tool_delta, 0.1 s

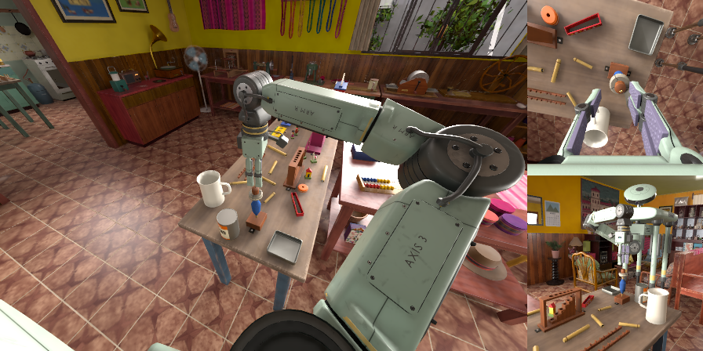R -22 353 415, 0 100 0, -19 0 -98, 45. Base. Camera 585, 0 65 76, 100 0 0

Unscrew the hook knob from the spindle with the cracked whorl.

R497509526500500512489 B500500500
